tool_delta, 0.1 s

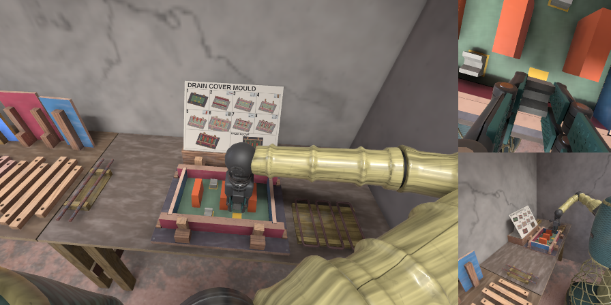R 43 603 421, 0 99 12, 100 1 -8, 28. Base. Camera 1492, 2 67 75, 100 -3 0

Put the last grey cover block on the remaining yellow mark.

R497501520500500499495 B500500500
